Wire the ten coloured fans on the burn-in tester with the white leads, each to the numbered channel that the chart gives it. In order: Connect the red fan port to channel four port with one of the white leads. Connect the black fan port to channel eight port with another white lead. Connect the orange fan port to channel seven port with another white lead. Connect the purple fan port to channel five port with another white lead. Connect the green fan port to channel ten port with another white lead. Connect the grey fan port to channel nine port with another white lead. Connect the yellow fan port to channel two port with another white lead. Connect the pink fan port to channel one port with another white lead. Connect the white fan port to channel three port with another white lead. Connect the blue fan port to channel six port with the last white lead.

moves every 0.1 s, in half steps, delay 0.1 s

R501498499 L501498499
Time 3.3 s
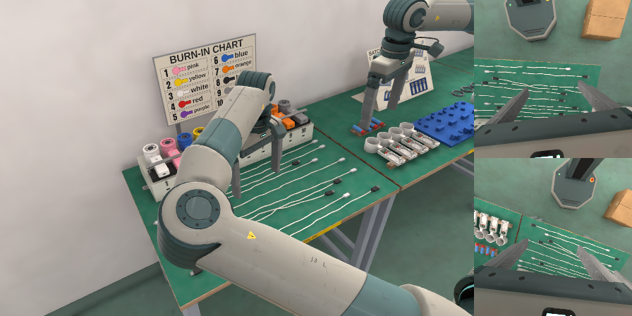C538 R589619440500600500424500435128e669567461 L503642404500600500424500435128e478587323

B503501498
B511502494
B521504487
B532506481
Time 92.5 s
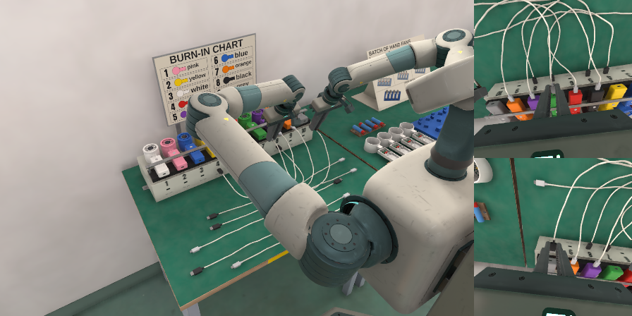C538 R567686529481592533413500451016e660596496 L521678504481592533413499451012e473602423

R490582516 L488530519
R488550519 L485530521
R488526521 L485520524
R487508516 L488506519
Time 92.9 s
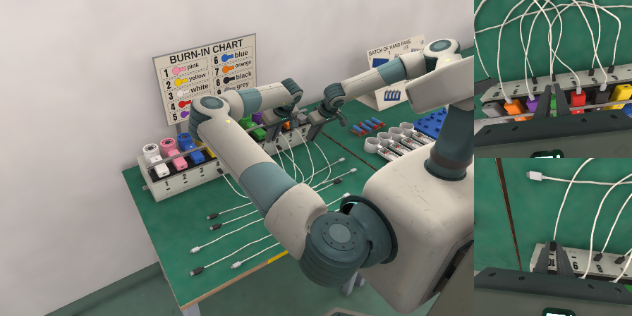C538 R565700532481592534413500451016e656604499 L520682507481592534413500451012e474605424

R492500509
R496498504 L496498504
hold
hold
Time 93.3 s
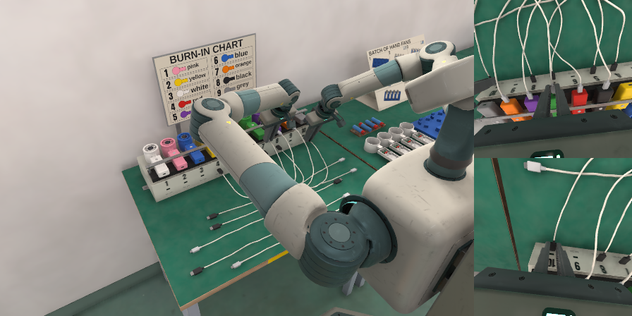C538 R564702535481592534413500451016e654605499 L518683510481592534413500451012e475606425

hold
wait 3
R499496496 L497498494
hold
R496496496
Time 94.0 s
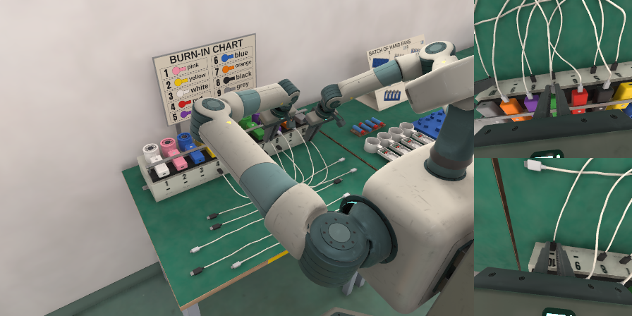C538 R564702535481592534413500451016e654605499 L518683510481592534413500451012e475606425

L496496496
hold
R500498497
L500498497
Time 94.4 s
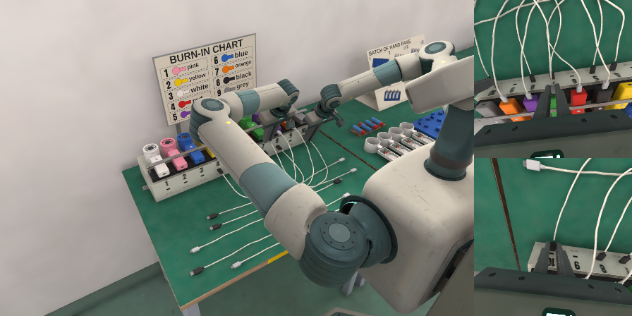C538 R563702535481592534413500451016e654605499 L517683510481592534413500451012e474606424

hold
R499498499
R497498503 L499498501
R496498507 L496498504
R494498509 L493498507
R493498510 L492498509
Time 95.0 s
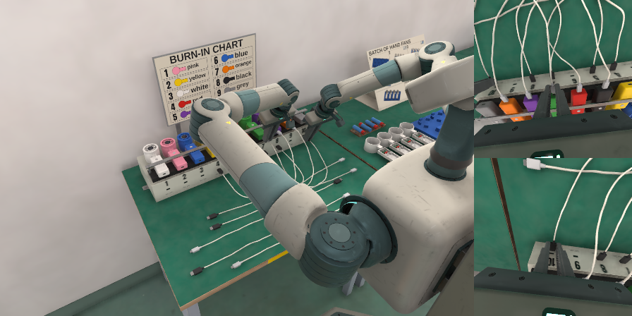C538 R563702536481592534413500451016e653605499 L517683510481592534413500451012e475606424

R490496513 L492498511
R489496517 L490498513
R486498520 L489498517
R486498523 L488498519
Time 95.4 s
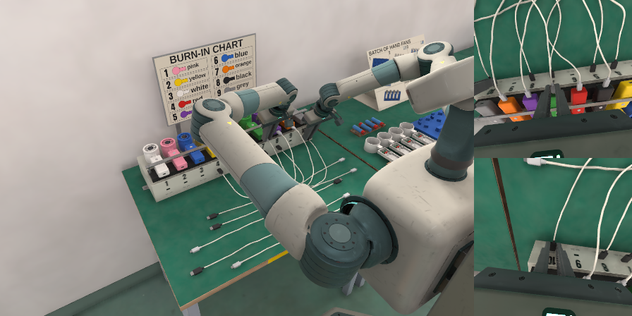C538 R563702537481593533413500451016e652606499 L517683511481593533413499451012e475607425

hold
hold
R492498511 L490498513
hold
